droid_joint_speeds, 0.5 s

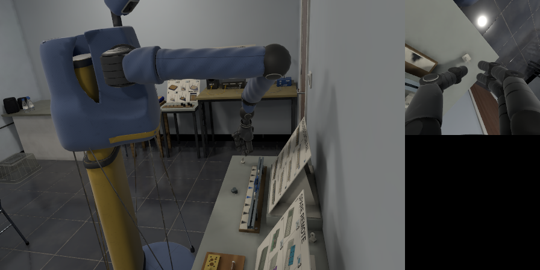R joints 90 18 -122 110 -42 -8 67, 601 102 77, -3 31 -95, -32 90 31, 20, tips 0 -22 176, 15 21 178, -15 20 178. Torso joints 829. Base. Camera 287 -1400 798, 6 93 -37, 99 -10 -10

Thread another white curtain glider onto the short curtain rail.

[-0.06, 0.03, 0.03, 0.02, 0.00, -0.13, 0.21, 0.87, 0.000, 0.000, 0.000, 0.000, 0.000, 0.000, 0.000, 0.000, 0.000, 0.000, 0.000, 0.000, -0.002]
